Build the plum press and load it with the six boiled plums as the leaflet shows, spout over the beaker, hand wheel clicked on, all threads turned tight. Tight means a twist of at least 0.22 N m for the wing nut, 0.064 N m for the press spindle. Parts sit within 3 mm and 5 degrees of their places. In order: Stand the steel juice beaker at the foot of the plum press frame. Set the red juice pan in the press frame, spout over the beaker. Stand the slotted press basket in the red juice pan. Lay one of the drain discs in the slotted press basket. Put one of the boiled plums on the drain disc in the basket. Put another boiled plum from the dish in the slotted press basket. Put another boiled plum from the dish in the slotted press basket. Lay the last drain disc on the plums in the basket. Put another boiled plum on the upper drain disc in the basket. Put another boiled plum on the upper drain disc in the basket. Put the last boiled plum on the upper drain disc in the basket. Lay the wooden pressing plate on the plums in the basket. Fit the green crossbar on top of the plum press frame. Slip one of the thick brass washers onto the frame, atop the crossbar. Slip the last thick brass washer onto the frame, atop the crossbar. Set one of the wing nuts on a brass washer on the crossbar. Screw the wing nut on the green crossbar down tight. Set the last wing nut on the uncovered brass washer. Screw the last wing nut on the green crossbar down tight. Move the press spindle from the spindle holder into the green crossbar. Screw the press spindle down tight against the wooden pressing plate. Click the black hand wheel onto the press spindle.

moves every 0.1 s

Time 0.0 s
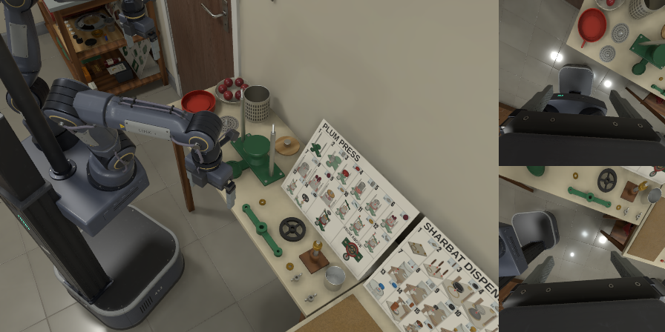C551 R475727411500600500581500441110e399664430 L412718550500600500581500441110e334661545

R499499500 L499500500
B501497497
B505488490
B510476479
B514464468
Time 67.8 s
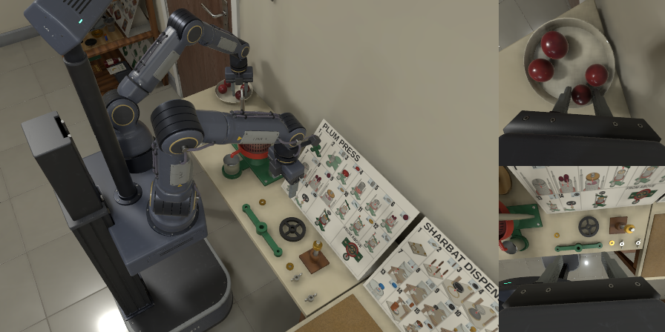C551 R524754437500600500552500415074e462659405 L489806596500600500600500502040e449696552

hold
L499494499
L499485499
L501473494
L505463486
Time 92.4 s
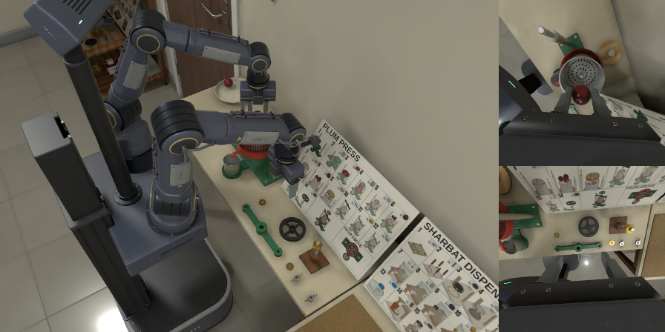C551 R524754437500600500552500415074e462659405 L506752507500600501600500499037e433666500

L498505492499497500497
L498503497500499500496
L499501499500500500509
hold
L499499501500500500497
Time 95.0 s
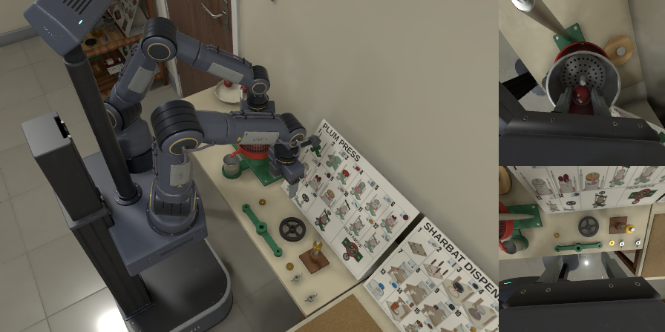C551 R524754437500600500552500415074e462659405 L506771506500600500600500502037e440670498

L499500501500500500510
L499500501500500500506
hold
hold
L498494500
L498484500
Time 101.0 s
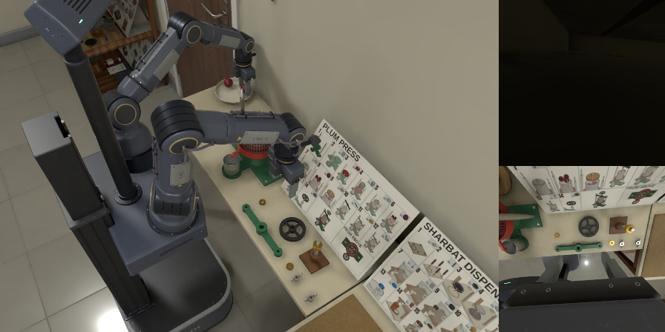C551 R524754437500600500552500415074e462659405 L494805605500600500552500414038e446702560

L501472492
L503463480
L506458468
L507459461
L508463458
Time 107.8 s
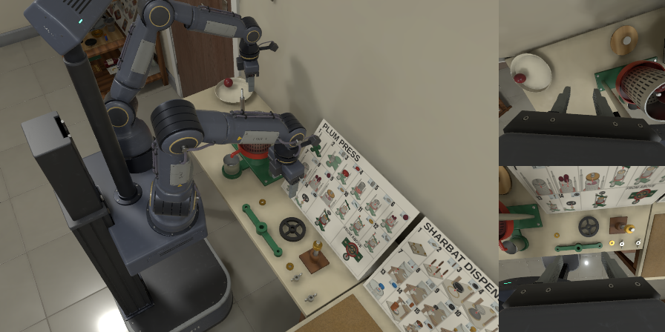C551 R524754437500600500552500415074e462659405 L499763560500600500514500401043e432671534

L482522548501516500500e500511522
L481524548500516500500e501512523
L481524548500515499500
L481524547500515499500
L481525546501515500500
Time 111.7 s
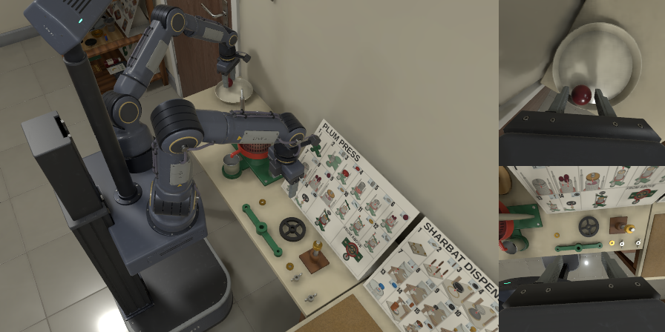C551 R524754437500600500552500415074e462659405 L478806615501600500452500412049e432701570

hold
hold
L500499500500500500497
hold
L499500499500500500497
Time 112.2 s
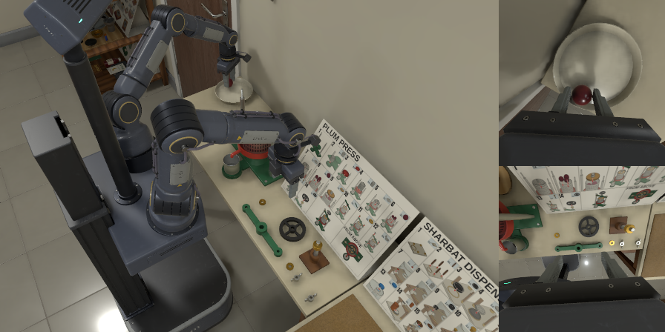C551 R524754437500600500552500415074e462659405 L478806615500600500452500412040e432701570

hold
hold
L499498499
L500491499500500500497
L501481497500500500496
L504472488500500500509
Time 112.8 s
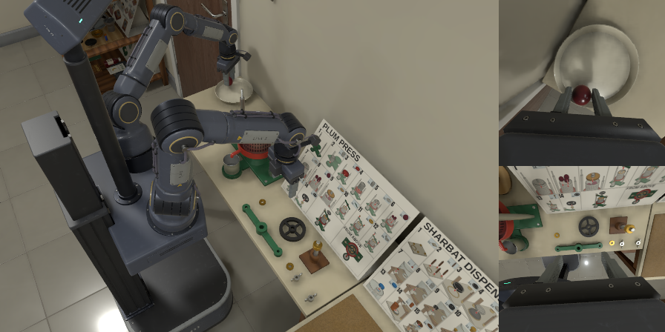C551 R524754437500600500552500415074e462659405 L478803614500600500452500412038e432699569

L509467478500500500497
L513466469500500500496
L516467462500501500509
L518470458
L519472457
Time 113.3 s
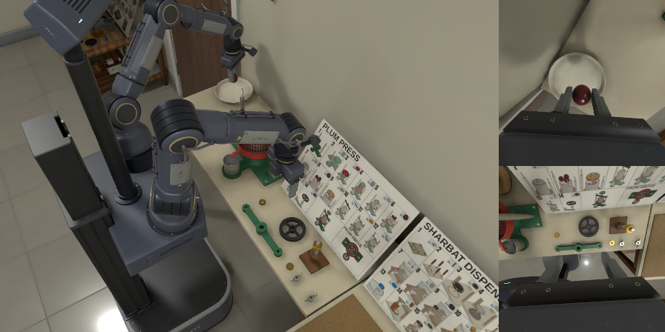C551 R524754437500600500552500415074e462659405 L485786598501600500451500413037e431686559

L518473457500500500497
L518474457500500500496
L520473455499500500509
L520474456
L520475456
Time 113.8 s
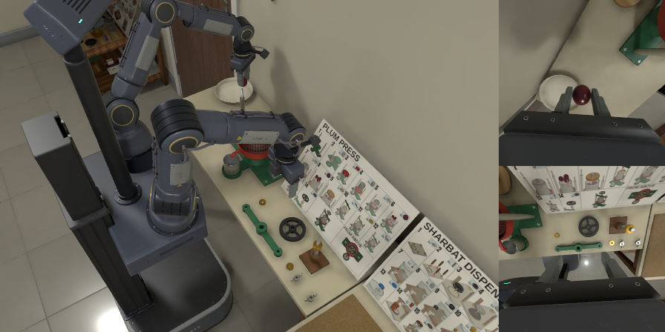C551 R524754437500600500552500415074e462659405 L495773576500600500452500413036e431677548

L520475456500500500497e507490476
L520476455e508492476
L520477455
L517478454500500500509
L512479452
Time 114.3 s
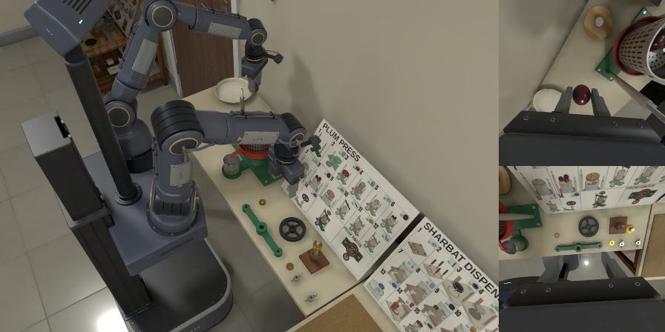C551 R524754437500600500552500415074e462659405 L505761553500600500452500412035e434673536

L506481450500500500497
L499483450
L493485449
L488487449499500500509
L487492455
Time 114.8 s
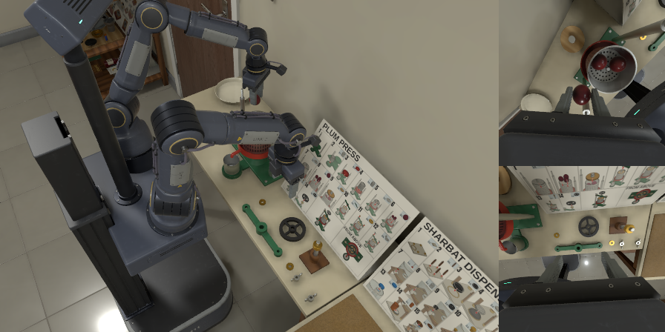C551 R524754437500600500552500415074e462659405 L505753527500600500452500412035e430668526

L488496461500500500497
L491500472500500500496
L494503482500500500509
L496504492499500500509
L498503497
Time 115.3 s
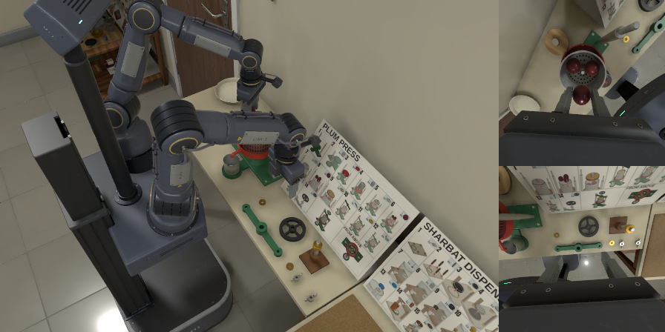C551 R524754437500600500552500415074e462659405 L501753514500600500452500412035e428665522

L498502499500500500497
L499500500500500500509
L499499500
L499499500500500500509
hold
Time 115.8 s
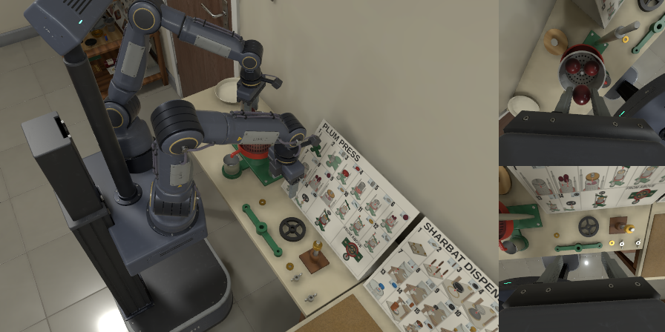C551 R524754437500600500552500415074e462659405 L501754513500600500452500412036e429666522

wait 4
L498500501
hold
hold
hold
L499504501
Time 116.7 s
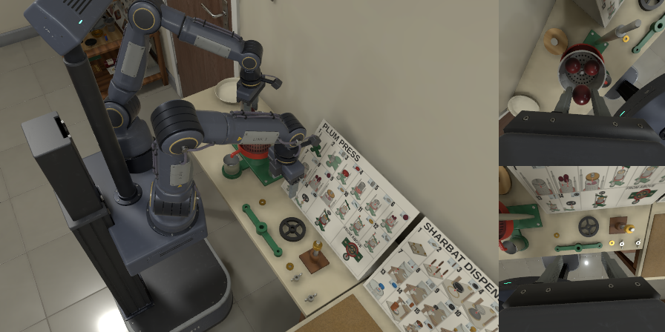C551 R524754437500600500552500415074e462659405 L501754514500600500452500412036e429666522

L499509501
L499516501
L499521500
L499525500
L499526500
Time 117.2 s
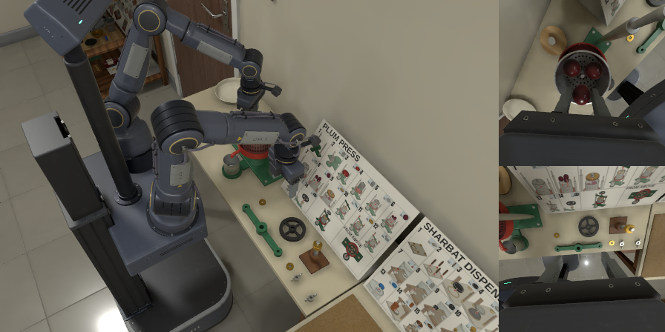C551 R524754437500600500552500415074e462659405 L501763514500600500452500412036e432667522

L499521500
L498516500
L499509501
L499504501
L499501500
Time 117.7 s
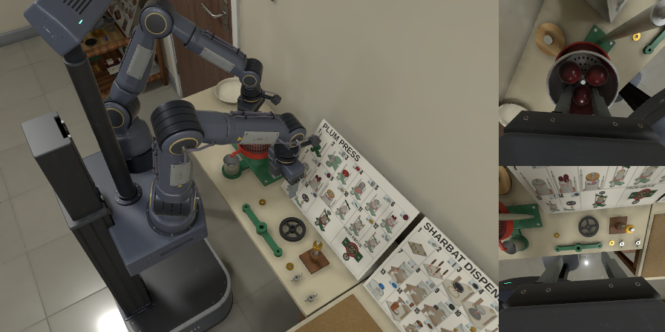C551 R524754437500600500552500415074e462659405 L501770514500600500452500412036e435669522

hold
hold
R499499500500500500470 L499500500500500500510
L499500500500500500507
hold
hold
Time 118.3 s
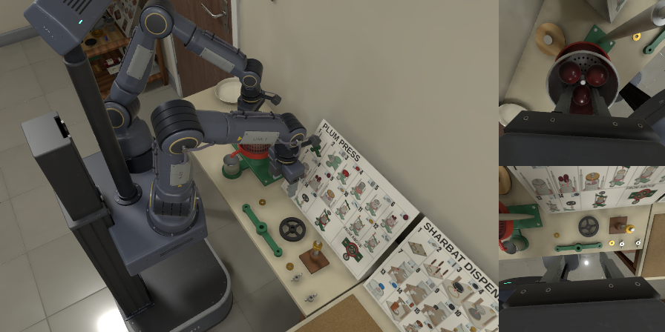C551 R524754437500600500552500415060e462659405 L501771514500600500452500412039e436669522

hold
hold
hold
hold
R500500505500502500500 L498494500
R502502514500504500500 L498484500
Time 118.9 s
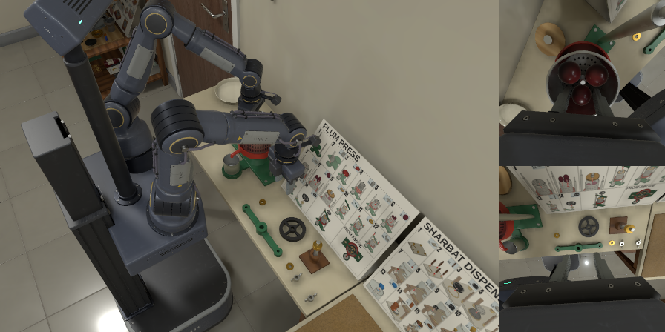C551 R525754438500600500551500414044e463659406 L501770514500600500452500412043e435669522

R505505527500506500500e504496546 L499474500
R509508540500508499500 L499468500
R512509547500510499500 L497470501
R513510551500511500500 L494474502
R512511552500511500500 L485479504500499500500
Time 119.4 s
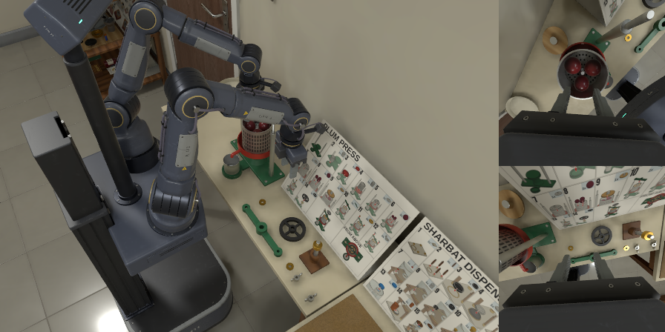C551 R530758458500600499538499407044e467660433 L500756514500600500452500412043e428666523

R510512552501511500500 L472484508500498500500
R507512551501511499500 L459487512500496500500
R505513552501512499500 L452489515500495500500
R502513552501511499500 L450492517500495500500
R502514553501511500500 L449494520500495501500
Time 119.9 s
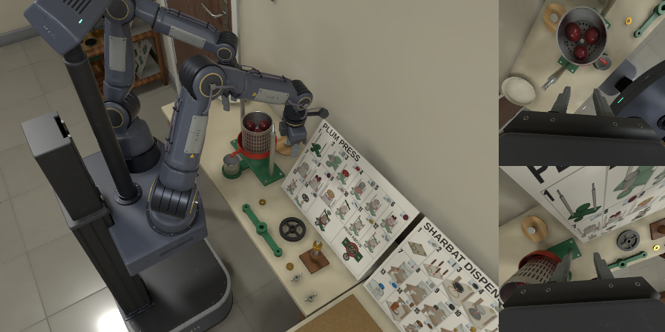C551 R534765482500600499520499402044e472668456 L483750520501600500457500410043e408660527

R502515553500512500500e503526541 L449496524500494501500
R501516553500512500500e503528540 L452497528500494501500
R500518550501511499500e503528536 L455498530500495500500
R501522548501511499500 L457498532500495500500
R501528545501511499500 L457499534500495501500
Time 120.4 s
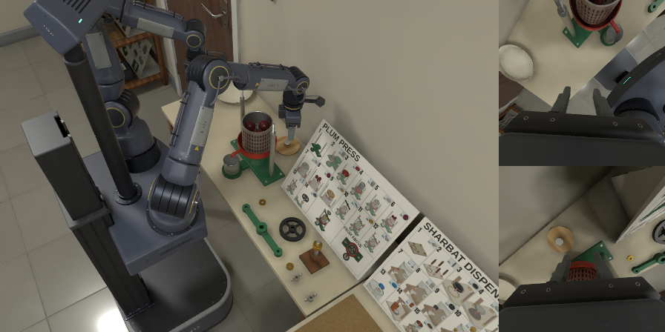C551 R535775511500600499498499400044e474683476 L457748535501600500466500406043e383661530

R501534541501511500500 L459499535500494501500
R501539532501511500500 L461500534501495501500
R501541522501511500500 L465502530501495500500
R501535512501509499500 L473504522
R500526506501506499500 L482506515500497501500
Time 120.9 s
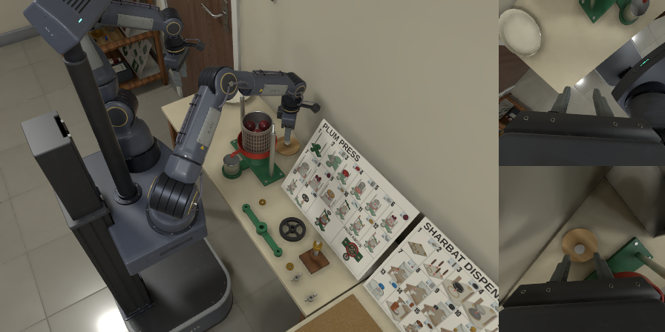C551 R535795526500600499479499402044e478700487 L438749552501600500475500403043e368664528

R500515502501503499500 L491506507
R501509499 L497505502
R500504498500501500500 L499502500501500500500
hold
R500499499
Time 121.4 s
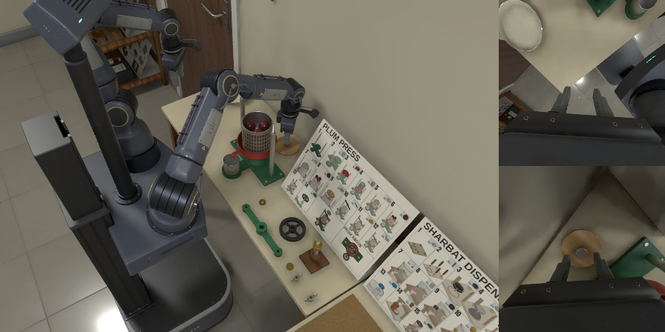C551 R535800527500600500476500403044e479703488 L436752554500600500476500403043e368664528

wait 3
L500500498
R500499498 L501499497
L501499497
hold
hold
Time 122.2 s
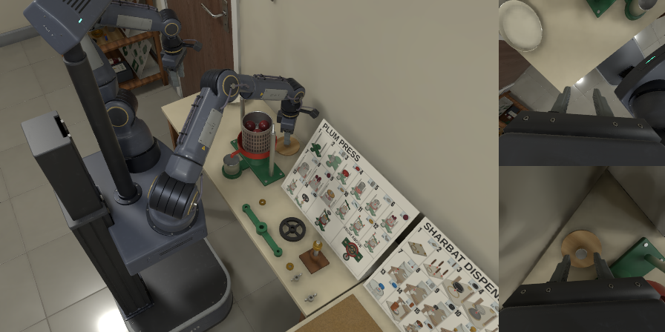C551 R535800527500600500476500403044e479702488 L436752554500600500476500403043e368663528

R500505499
R501510499
R501514499
R501514499
R500512498
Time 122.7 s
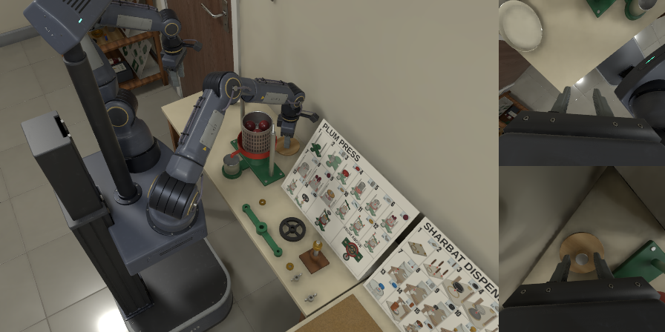C551 R536806527500600500476500403044e480706489 L436752554500600500476500403043e368663528

R500508498
R499503499
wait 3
R500499499500500500460
R500499499500500500460
R500499499500500500460
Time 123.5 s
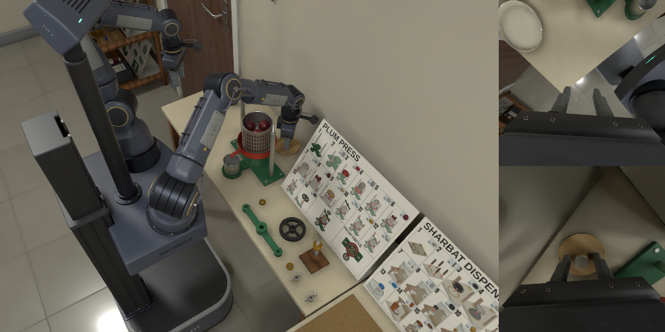C551 R536807527500600500476500403044e480707490 L436752554500600500476500403043e368663528

hold
R500499499500500500460
R500499499500500500473
R500498499
R500489499e496496499
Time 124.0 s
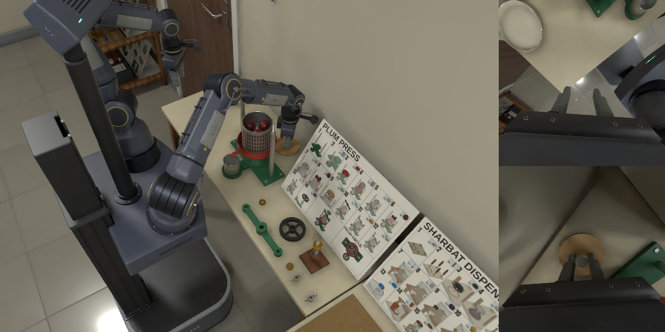C551 R536807527500600499476499403025e481707490 L436752554500600500476500403043e368663528

R499476499501498500500e494488497
R499460499501493500500
R499449498500488500500
R499442498500485500500
R499443498500485500500
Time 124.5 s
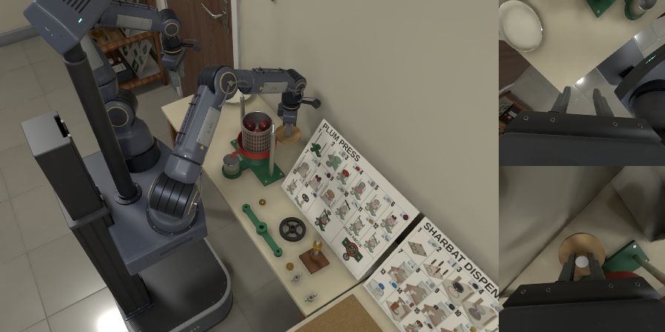C551 R536787527500600500490500400025e477696485 L436752554500600500476500403043e368663528

R498441499500484500500
R497443499499485500500
R494443497500485500500e493481486
R490447494500485500500
R481455490500485500500
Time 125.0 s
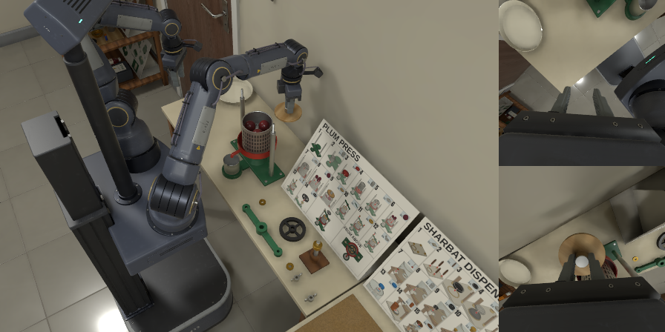C551 R533758526500600500518500402025e474684477 L436752554500600500476500403043e368664528

R472466486500487500500
R462478480500486501500
R456488475500486501500
R455498474499486500500
R460506476499487500500e474481476
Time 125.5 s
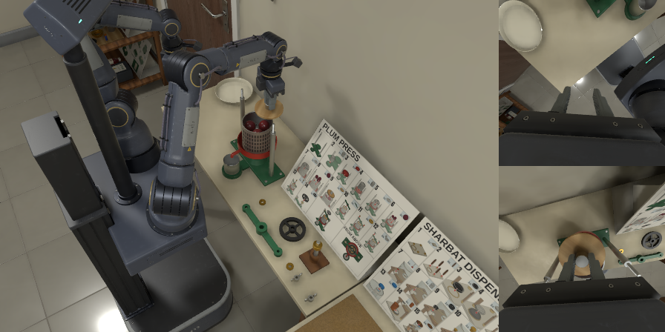C551 R514748516500600500542500409025e460669462 L436752554500600500476500403043e368664528

R473510483500490500500
R485510489500494500500
R493508494
R497505497500498500500
R499502499
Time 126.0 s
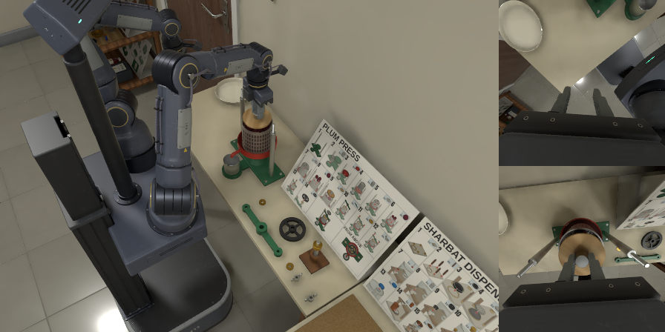C551 R506753511500600500552500414025e456666458 L436752554500600500476500403043e368664528

hold
hold
R500501499
R500503500
R500505500
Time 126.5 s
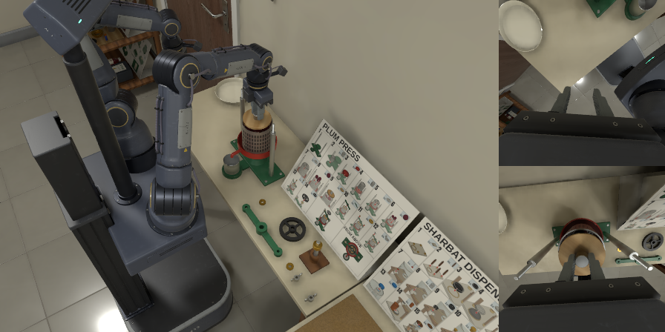C551 R506755511500600500552500415025e456666458 L436752554500600500476500403043e368664528

R500506500
R500508499
R500509499
R499510498
R499509499
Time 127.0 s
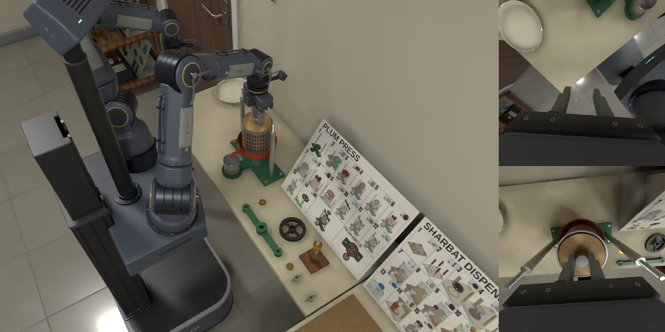C551 R506760511500600500552500415025e457667460 L436752554500600500476500403043e368664528

R499506499
R500503499
hold
hold
R499500498500500500531
hold
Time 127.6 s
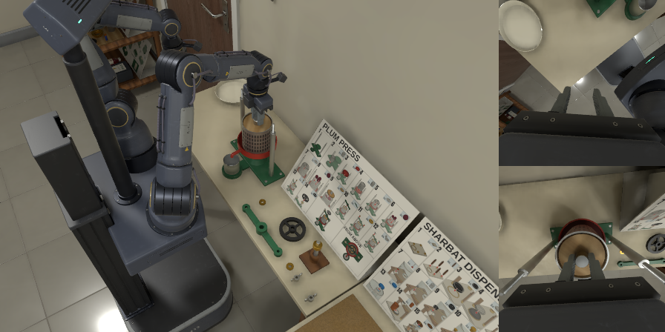C551 R506761511500600500552500415025e457668461 L436752554500600500476500403043e368664528

hold
R500500499
hold
hold
R500498499
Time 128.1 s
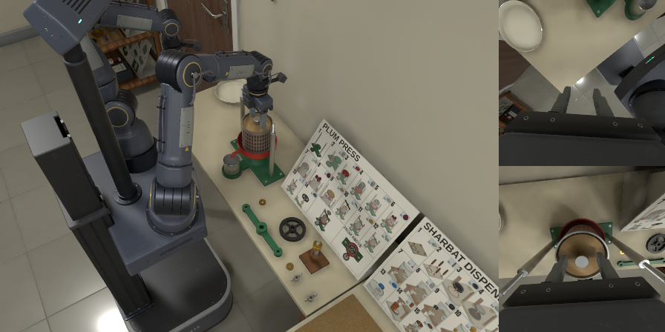C551 R506761511500600500552500415056e457668461 L436752554500600500476500403043e368664528

R499491498
R498483496
R494482489
R489486481
R483494468
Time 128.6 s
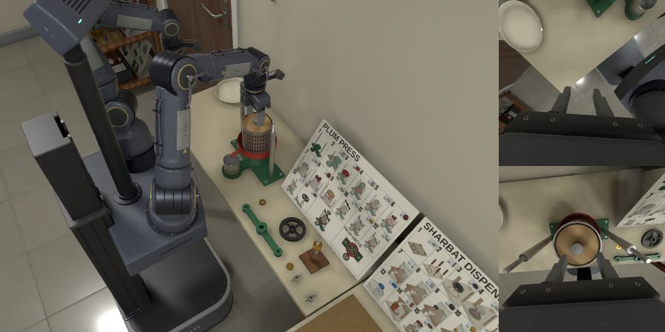C551 R503755506500600500552500415056e455664455 L436752554500600500476500403043e368664528

R479500457e486485465
R483507450
R489513448
R497518448
R502521449
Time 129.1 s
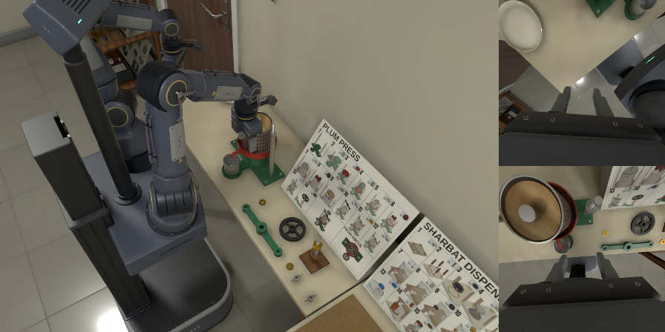C551 R498761481500600500552500415056e452658436 L436752554500600500476500403043e368664528

R507523450
R509525452
R510527452
R511528453
R511529454e517502499
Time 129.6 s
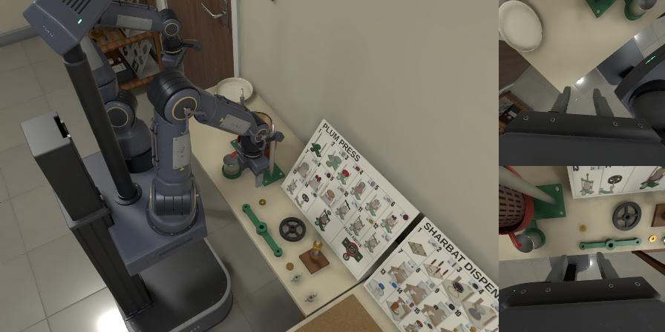C551 R502773459500600500552500415056e459657427 L436752553500600500476500403043e368664528

R512530455
R512532457
R511534460
R508535466
R506535474
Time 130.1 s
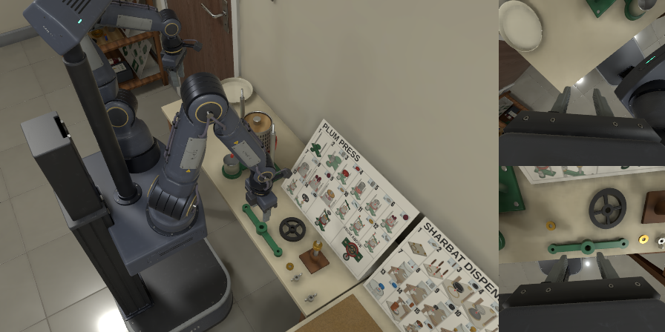C551 R508792437500600500552500415056e475661429 L436752553500600500476500403043e368664528

R504527484
R502518492
R500510497
R499506499
hold
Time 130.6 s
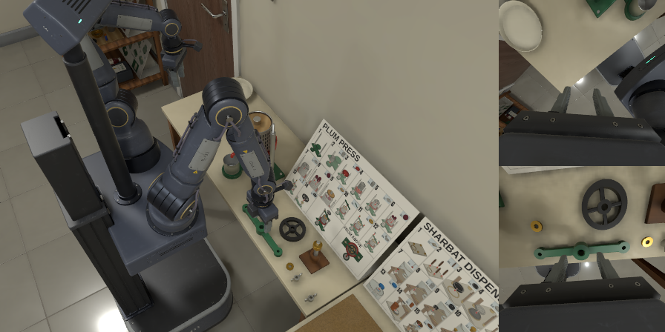C551 R509800434500600500552500415056e486666431 L436752553500600500476500403043e368663528

hold
hold
R499505500
R499511500
R499515500
R500515500
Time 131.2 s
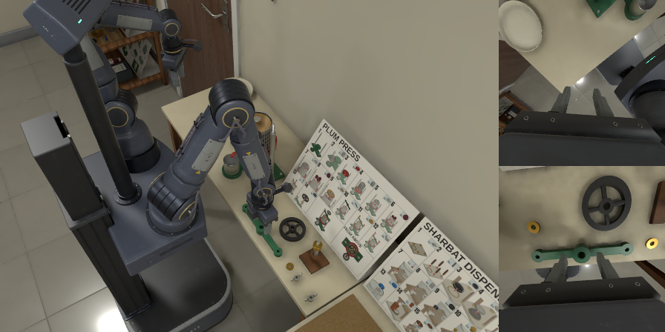C551 R509804434500600500552500415056e490669432 L436752553500600500476500403043e368663528

R499512500
R499507499
R499503499
hold
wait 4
R500500500
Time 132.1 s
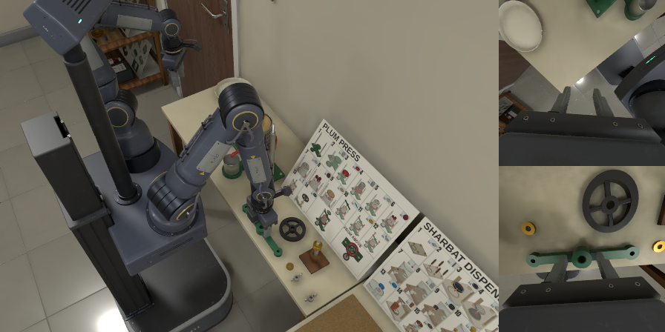C551 R509808434500600500552500415056e495672433 L436752553500600500476500403043e368663528

hold
R499500500
hold
R499499500
R499499500500500500460
R499499499500500500460
R499500499500500500460
